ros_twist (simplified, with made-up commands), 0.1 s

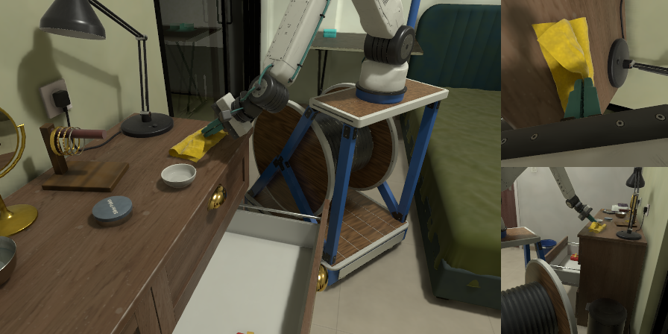R 190 -726 489, -65 -48 -59, -47 -35 81, 2. Camera 1008 -1122 912, -71 47 -52, 56 83 0

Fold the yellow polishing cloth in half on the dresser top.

twist: {linear: {x: 0.005, y: 0.007, z: -0.040}, angular: {x: 0.07, y: -0.05, z: 0.00}}
gripper: {position: 0.000}
